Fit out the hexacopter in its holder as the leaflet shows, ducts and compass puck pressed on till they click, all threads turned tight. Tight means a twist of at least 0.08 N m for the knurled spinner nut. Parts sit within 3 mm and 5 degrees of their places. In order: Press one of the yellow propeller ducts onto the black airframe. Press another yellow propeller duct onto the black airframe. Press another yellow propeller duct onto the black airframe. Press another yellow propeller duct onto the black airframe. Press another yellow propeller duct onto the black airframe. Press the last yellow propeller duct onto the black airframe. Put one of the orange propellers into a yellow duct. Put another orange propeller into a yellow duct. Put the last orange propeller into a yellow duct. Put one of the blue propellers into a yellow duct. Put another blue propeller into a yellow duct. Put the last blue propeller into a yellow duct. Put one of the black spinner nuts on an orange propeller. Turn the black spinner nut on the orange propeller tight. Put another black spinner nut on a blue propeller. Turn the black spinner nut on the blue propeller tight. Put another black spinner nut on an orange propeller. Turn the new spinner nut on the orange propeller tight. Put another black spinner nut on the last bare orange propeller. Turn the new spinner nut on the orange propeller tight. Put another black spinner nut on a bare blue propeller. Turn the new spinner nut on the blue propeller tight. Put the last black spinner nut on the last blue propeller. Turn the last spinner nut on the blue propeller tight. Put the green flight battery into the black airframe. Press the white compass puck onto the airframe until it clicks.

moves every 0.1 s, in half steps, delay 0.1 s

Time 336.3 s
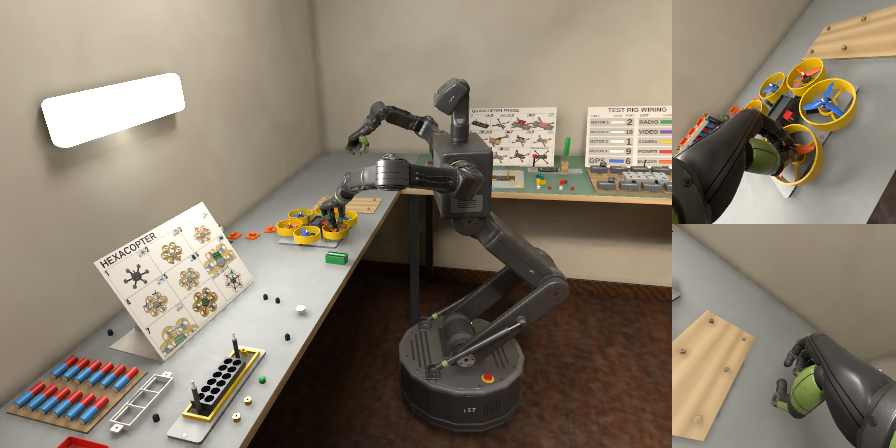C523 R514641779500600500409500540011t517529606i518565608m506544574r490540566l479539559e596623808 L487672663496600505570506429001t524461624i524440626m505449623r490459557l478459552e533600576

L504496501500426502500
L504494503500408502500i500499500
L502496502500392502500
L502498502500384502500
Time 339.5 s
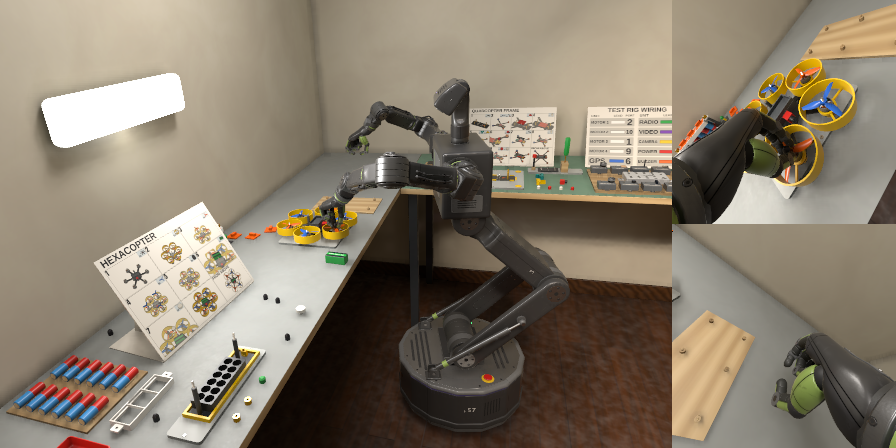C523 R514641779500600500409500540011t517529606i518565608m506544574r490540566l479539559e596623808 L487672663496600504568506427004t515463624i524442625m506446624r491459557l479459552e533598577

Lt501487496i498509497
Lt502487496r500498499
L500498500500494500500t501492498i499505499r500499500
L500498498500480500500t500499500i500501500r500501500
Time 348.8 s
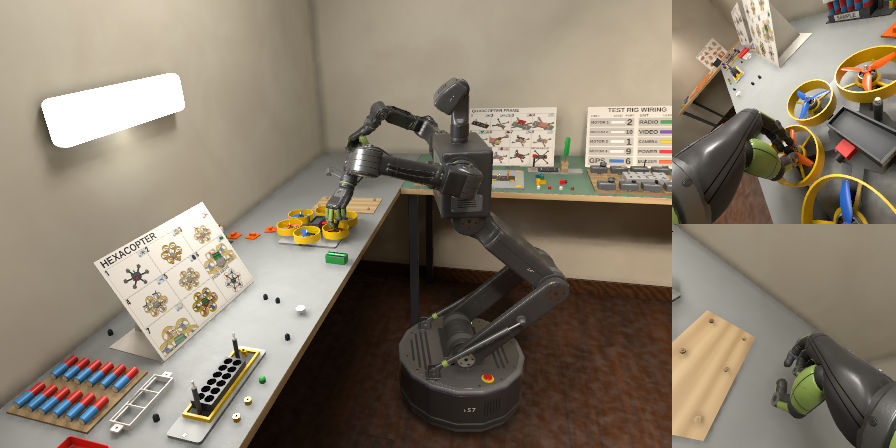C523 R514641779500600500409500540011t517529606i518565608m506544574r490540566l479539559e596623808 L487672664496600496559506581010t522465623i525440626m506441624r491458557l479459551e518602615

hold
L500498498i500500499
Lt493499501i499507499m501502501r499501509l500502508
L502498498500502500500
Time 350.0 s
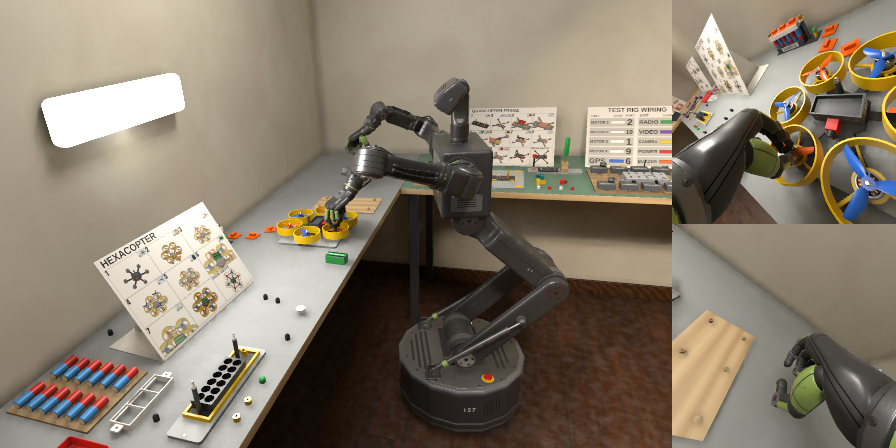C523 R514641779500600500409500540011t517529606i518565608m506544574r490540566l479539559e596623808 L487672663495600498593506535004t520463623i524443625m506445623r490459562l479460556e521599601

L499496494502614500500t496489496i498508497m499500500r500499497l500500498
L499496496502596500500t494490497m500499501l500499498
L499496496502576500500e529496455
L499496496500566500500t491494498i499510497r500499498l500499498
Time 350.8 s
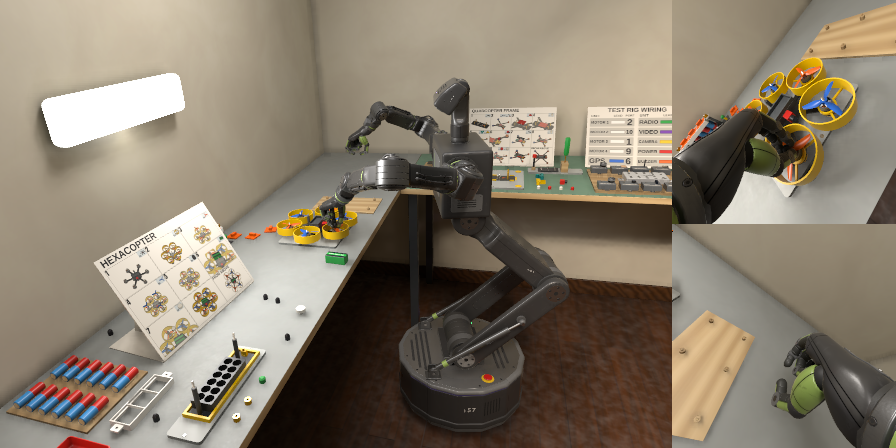C523 R514641779500600500409500540011t517529606i518565608m506544574r490540566l479539559e596623808 L487672663496600504568506427001t521461623i525442626m506447623r490458556l478459551e533600576

Lt494492497i497509497m500497501
Lt500493497i498508497
Lt502491497i498509497m500499500
L500498498502492500500t501495498i499505498
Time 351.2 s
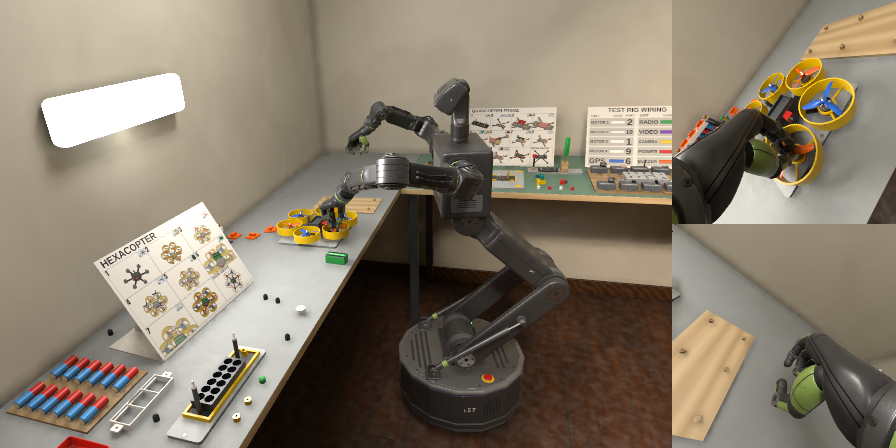C523 R514641779500600500409500540011t517529606i518565608m506544574r490540566l479539559e596623808 L487672663496600504568506427004t515462623i524442626m506445623r490458556l478458551e533599576

L500498498500478500500t499500500i499500500m500500501
L500498498500460500500t499502500i500498500m500498500e490508508
L500498498500436500500t499504500i500496500m500496500e480516519
L502496498500426500500t500505500i500494499m500493500r500501502l500501501
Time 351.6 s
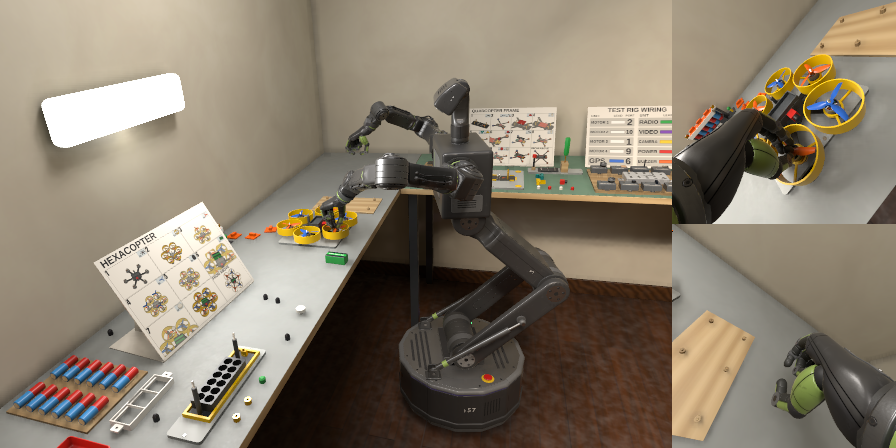C523 R514641779500600500409500540011t517529606i518565608m506544574r490540566l479539559e596623808 L487672663495600503583506444008t515464623i525440626m506444624r490458556l478458551e530601578

L504492501500428500500t500506501i499495500m500494501r500501504l500502504
L504492501500446502500t501504501i499498500m500496501l501502506
L504496501500474502500m501497501r500501506l501501504
Li500501500
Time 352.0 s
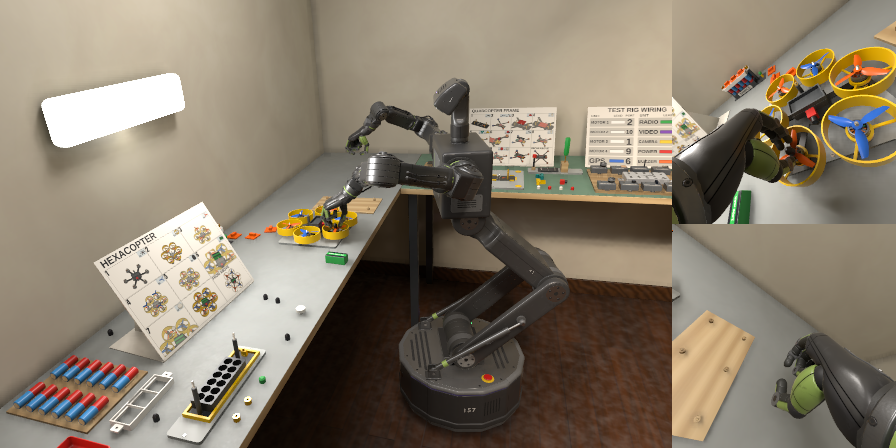C523 R514641780500600500409500541011t517529606i518565608m506544574r490540566l479539559e596623808 L487671663494600501599507485019t515470624i524435626m506438624r490459559l478460555e527600585

Lr500501505l500500502
L501498496r500500502
L501486496t500502500i500499500m500498500r500500502l500500502
L502464498500498498500
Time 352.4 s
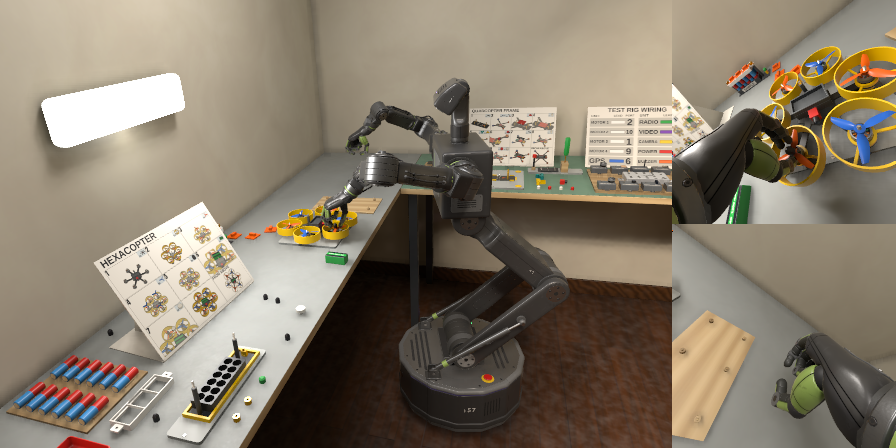C523 R514641779500600500409500540011t517529606i518565608m506544574r490540566l479539559e596623808 L487671663493600501599507488020t515471624i524435626m507436625r490460565l478460558e526600586

L502442490500492500500
L502424470500482500500l501501501
L502424445500474500500
L501440421500470500500e542470459
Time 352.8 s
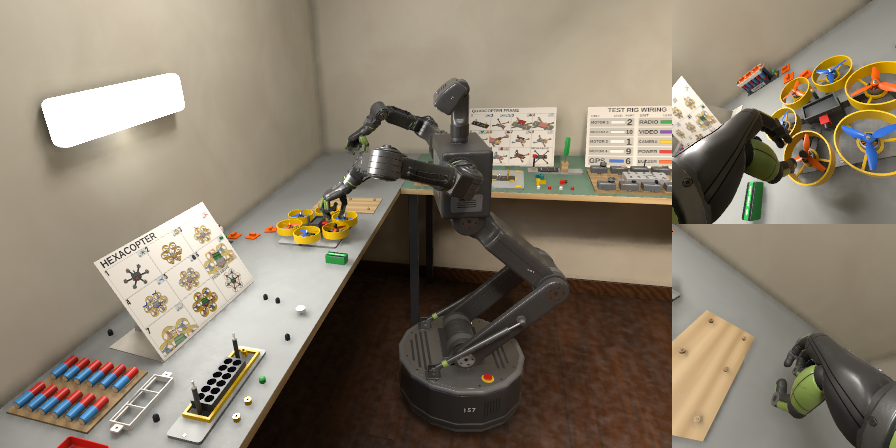C523 R514641780500600500409500540011t517529606i518565608m506544574r490540566l479539559e596623808 L487660660494600500600506495023t515472624i524434626m507434625r490460566l479460559e530594584

L500464404500468500500
L499482398500468500500
L498494394498470500500
L498498394498470500500
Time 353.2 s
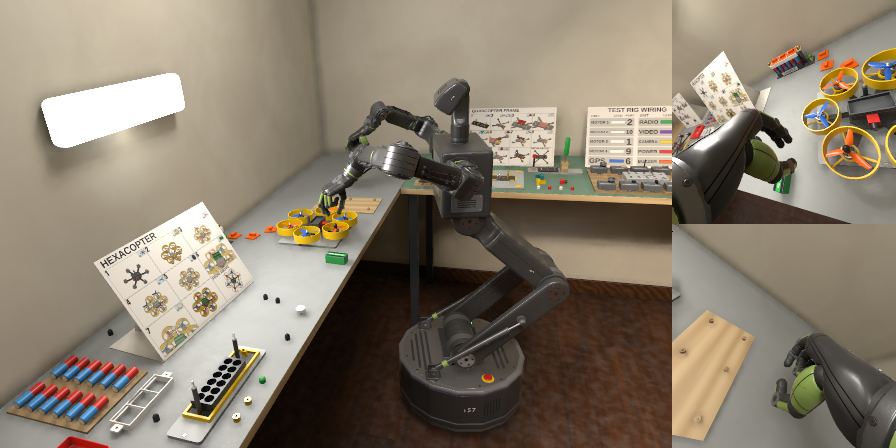C523 R514641779500600500409500540011t517529606i518565608m506544574r490540566l479539559e596623808 L487651640494600499598506518023t515472624i524434626m507434625r490460566l479461560e539591573

L498498394500468500500
L498500392500468500500e546520452
L499498394498470500500
L499498396498468500500
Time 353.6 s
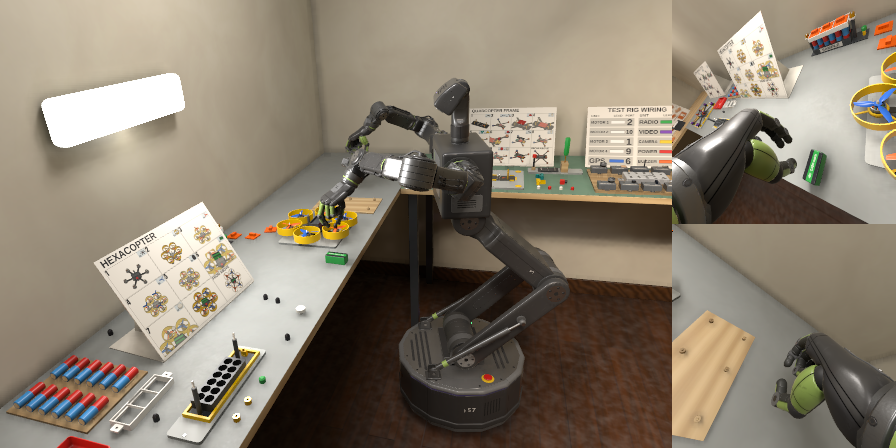C523 R514641779500600500409500540011t517529606i518565608m506544574r490540566l479539559e596623808 L486651617494600498591506541023t515472624i524434626m507434625r490460566l479461560e549596561

L497498396500468502500
L498500394500470502500
L498500394498470500500
L498498394498468500500e535516478
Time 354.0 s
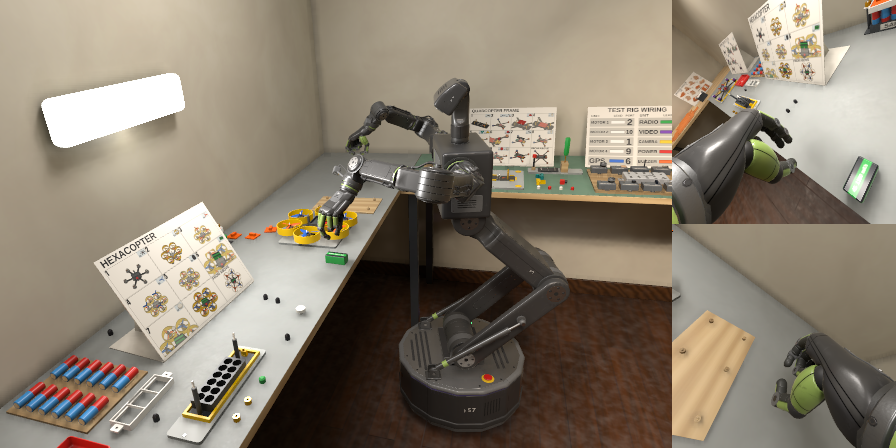C523 R514641779500600500409500540011t517529606i518565608m506544574r490540566l479539559e596623808 L486651591494600496577507564023t515472624i524434626m507434625r490460566l479461560e561605550

L497498396498468500500e530516481
L497498396498468500500e526524482
L498500394498468500500e523520486
L497498396500470502500e520514490
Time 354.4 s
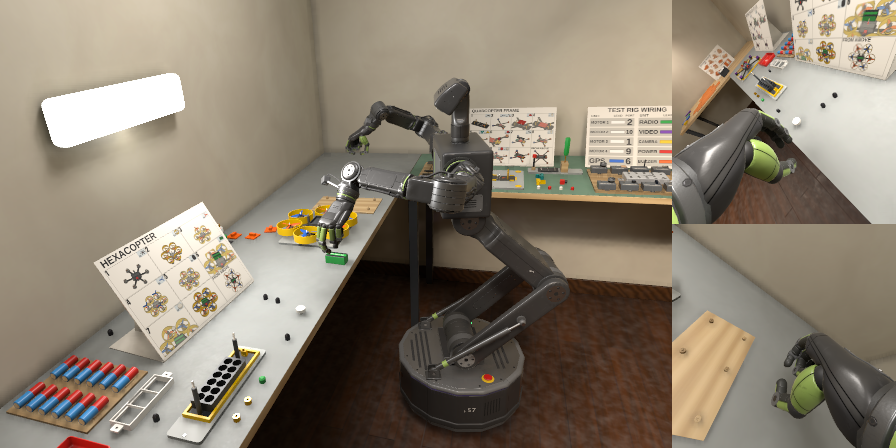C523 R514641779500600500409500540011t517529606i518565608m506544574r490540566l479539559e596623808 L485650570496600495562507579023t515472624i524434626m507434625r490460566l479461560e566608547

L497498396500470502500e514514492
L499498396498468500500e505518495
L499498398498468500500
L498498402498472500500
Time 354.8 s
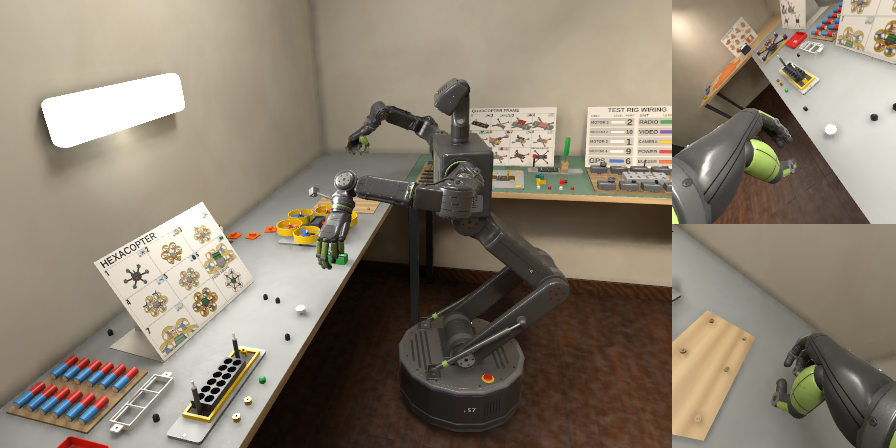C523 R515641779500600500409500540011t517529606i518565608m506544574r490540566l479539559e596623808 L485650547497600494541507591023t515472624i524434626m507434625r490460566l479461560e569611546

L497498416498476502500
L498498436498484502500
L499498461500492500500
L501498484
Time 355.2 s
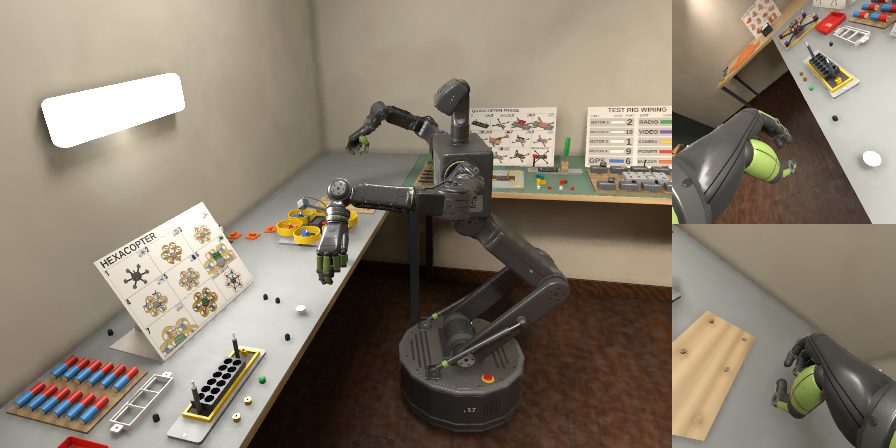C523 R514641779500600500409500540011t517529606i518565608m506544574r490540566l479539559e596623808 L484650528498600493525507597023t515472624i524434626m507434625r490460566l479461560e568612546

hold
hold
hold
hold
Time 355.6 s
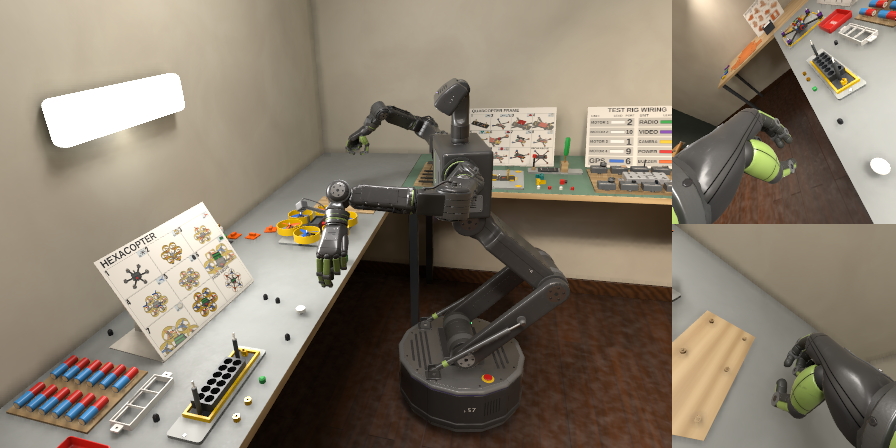C523 R514641779500600500409500540011t517529606i518565608m506544574r490540566l479539559e596623808 L484650526498600494523507597023t515472624i524434626m507434625r490460566l479461560e568612546

L500498502
L499498504
hold
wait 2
L500498500 B502500496
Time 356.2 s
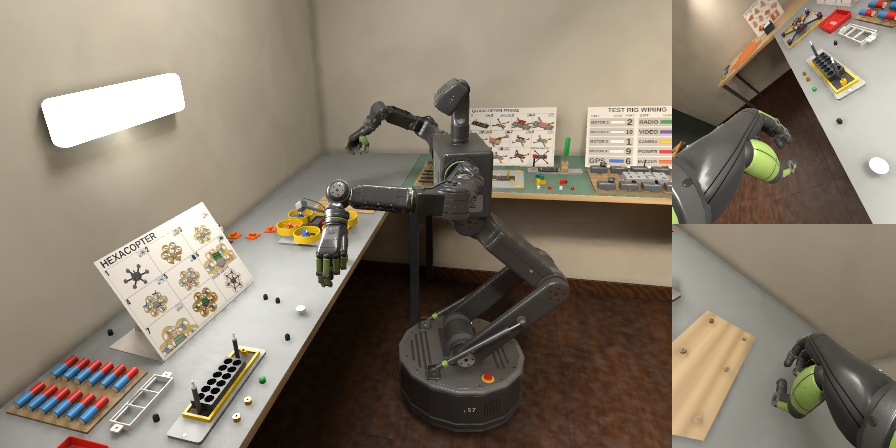C523 R514641779500600500409500540011t517529606i518565608m506544574r490540566l479539559e596623808 L484650526498600493523507597023t515472624i524434626m507434625r490460566l479461560e567612546

B507499484
B515498466
B522496450
L493500505498500500500 B527495442
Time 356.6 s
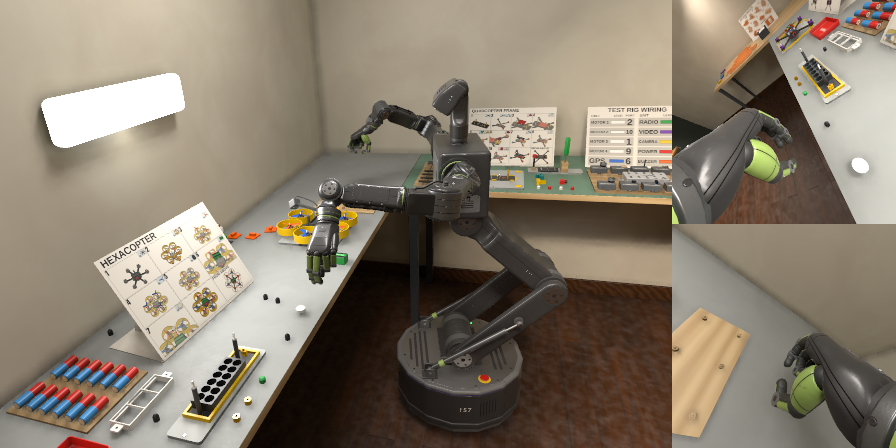C523 R518640784499600500411499545011t517529606i518565608m506544574r490540566l479539559e599623809 L475650533497600494528507596023t515472624i524434626m507434625r490460566l479461560e558612549

B527495442
B524496447
B518497459
B511499475
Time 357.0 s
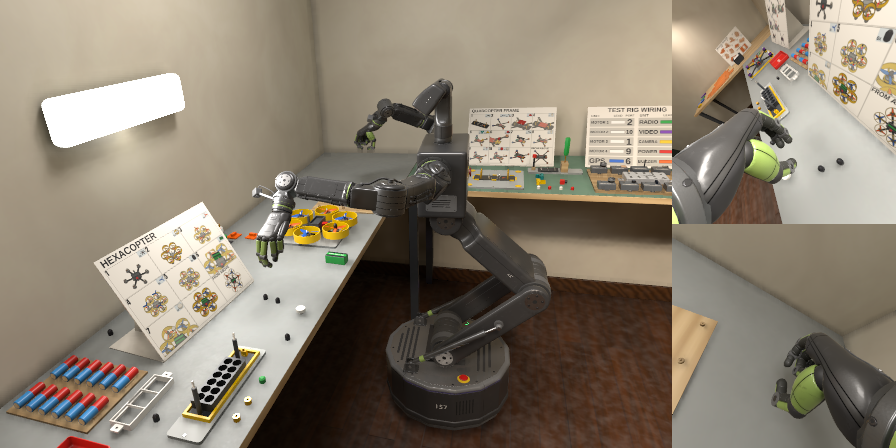C523 R525641802500600500420500560011t517529606i518565608m506544574r490540566l479539559e612623812 L439651562497600493544507589023t515472624i524434626m507434625r490460566l479461560e526612562

hold
hold
hold
hold
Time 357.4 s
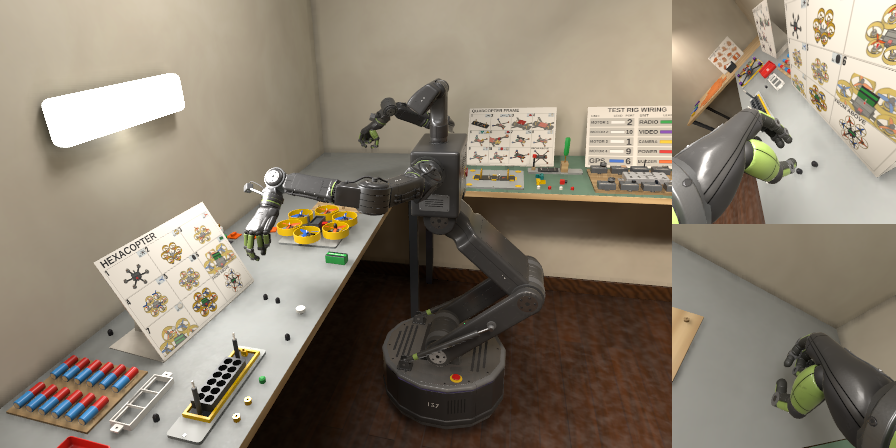C523 R529641805500600500423500563011t517529606i518565608m506544574r490540566l479539559e616623812 L433650569496600494548507587023t515472624i524434626m507434625r490460566l479461560e519612566

hold
hold
hold
hold
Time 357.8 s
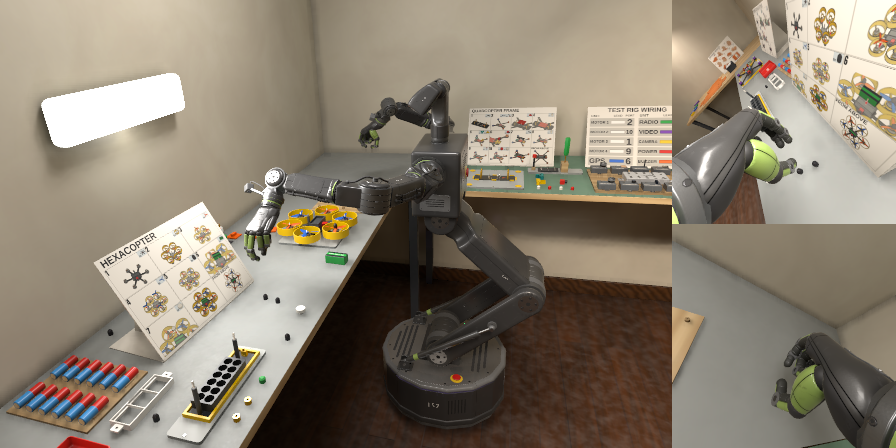C523 R529641805500600500423500563011t517529606i518565608m506544574r490540566l479539559e615623812 L433650570496600494548507587023t515472624i524434626m507434625r490460566l479461560e518612566

Re506488499 L506516499e505498495
L509538498
L507562497
L502580498
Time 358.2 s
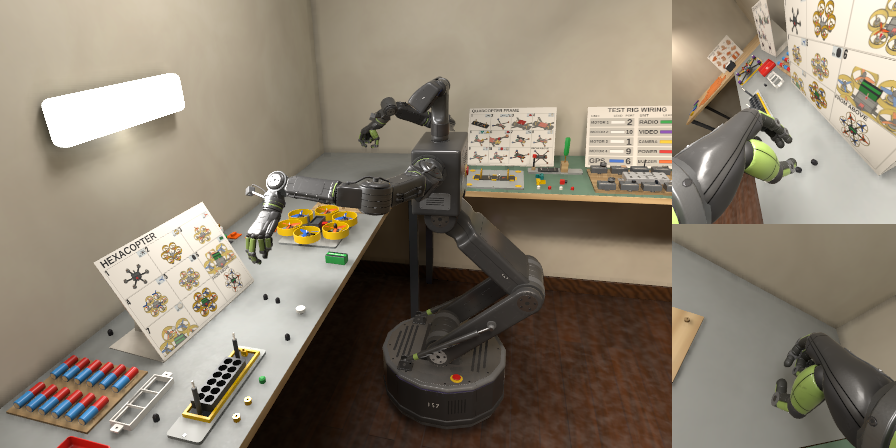C523 R529641805500600500423499563011t517529606i518565608m506544574r490540566l479539559e616621812 L434654569496600494548507587023t515472624i524434626m507434625r490460566l479461560e519613565

L502580500500498500500
L502576500
L500560500
L500540500
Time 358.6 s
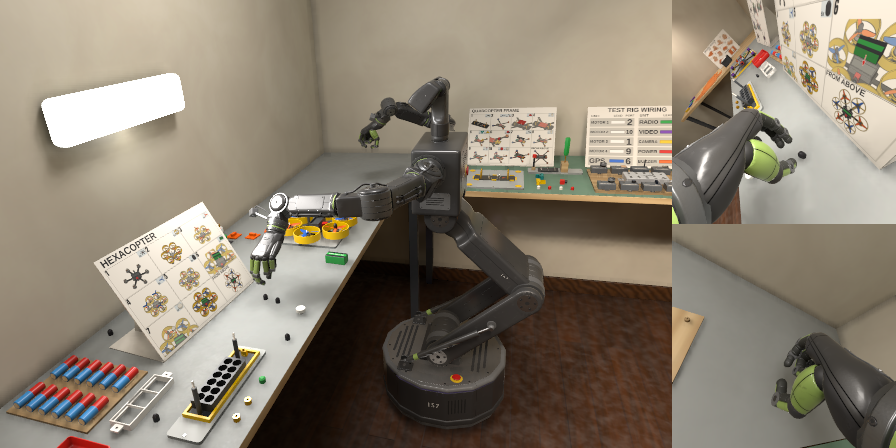C523 R529641805500600500423500563011t517529606i518565608m506544574r490540566l479539559e616622812 L434674569497600494548507588023t515472624i524434626m507434625r490460566l479461560e518617566

L502520500
hold
hold
hold
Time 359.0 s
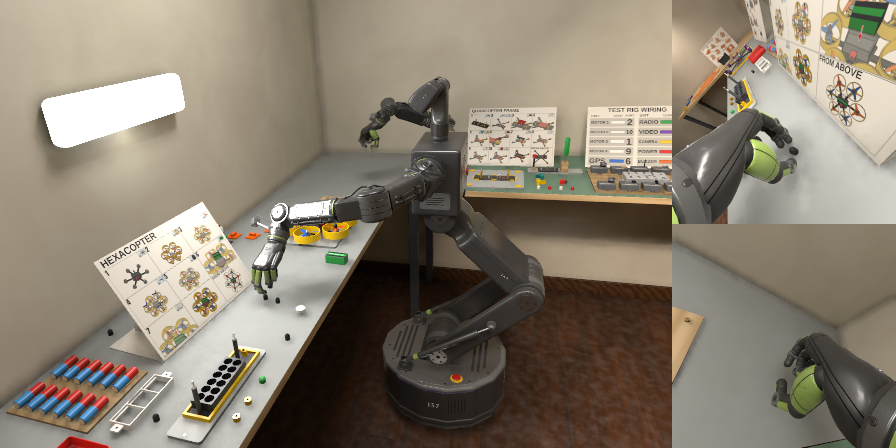C523 R529641805500600500423500563011t517529606i518565608m506544574r490540566l479539559e616622812 L434678569497600494548507588023t515472624i524434626m507434625r490460566l479461560e518618566

hold
L497508495
L491518492
L495522495
L498520500
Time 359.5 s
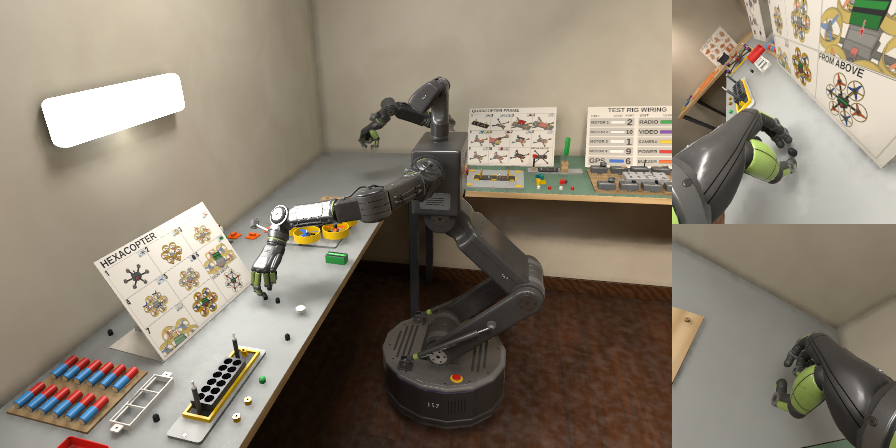C523 R529641805500600500423500563011t517529606i518565608m506544574r490540566l479539559e616622812 L433681568497600494548507588023t515472624i524434626m507434625r490460566l479461560e517618566

L500512500
hold
hold
hold
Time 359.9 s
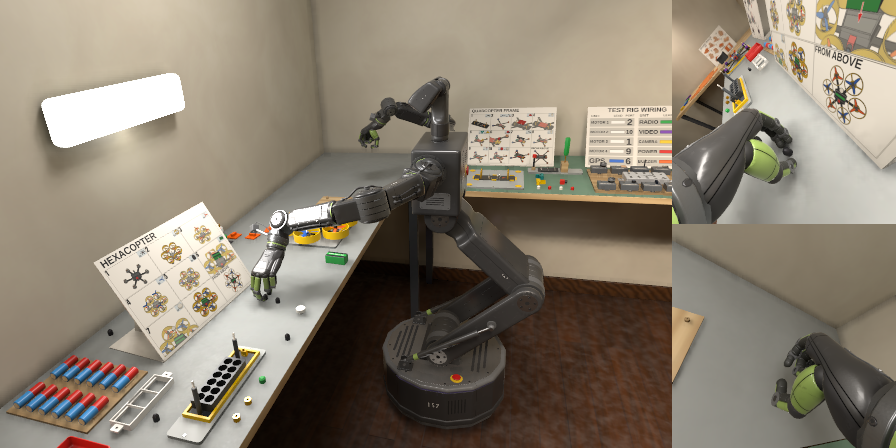C523 R529641805500600500423500563011t517529606i518565608m506544574r490540566l479539559e616622812 L433684568497600494548507588023t515472624i524434626m507434625r490460566l479461560e516618567

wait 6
Lt500495500i500506499m500505500
Li500506500
Lt500495500i500506500m500505500
Lt500496500i500505500m500505500
Lt500496500i500506500m500505500
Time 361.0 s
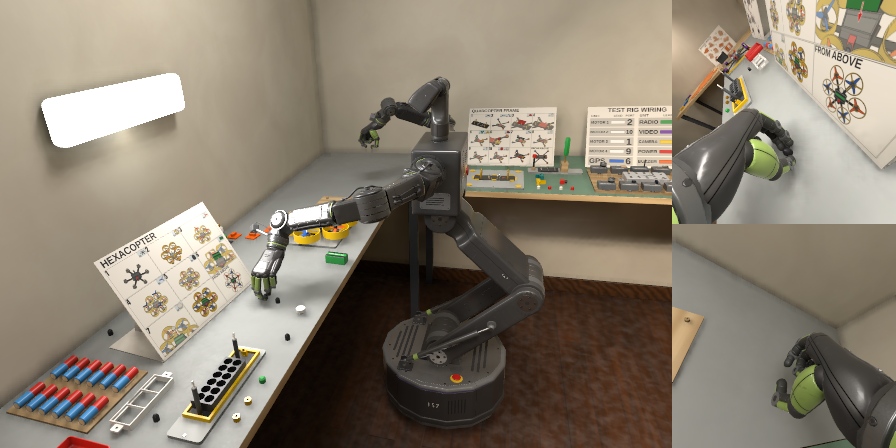C523 R529641805500600500423500563011t517529606i518565608m506544574r490540566l479539559e616622812 L433684568497600494548507588011t515467624i524442626m507440625r490460566l479461560e516618567

Lt500496500i500506500m500505500
Lt500501500i500506500m499500500
Lt500496499i499502499m500502499
Lt501491497i499502498m500504498r500500498l500499498
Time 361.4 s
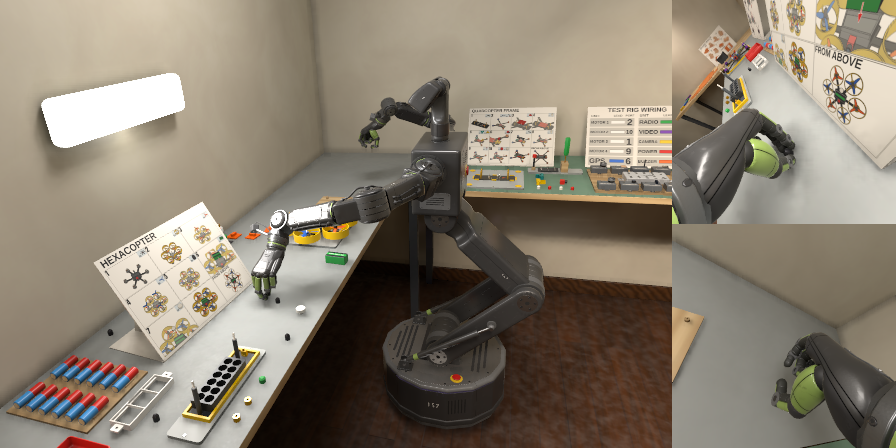C523 R529641805500600500423500563011t517529606i518565608m506544574r490540566l479539559e616622812 L433683568497600494548507588007t515467625i524447626m506442626r490460566l479461560e516618567

L502500500r500500497l500500497
Lt501493498
Lr500500497l500500498
Lt500494498r500500497l501499498
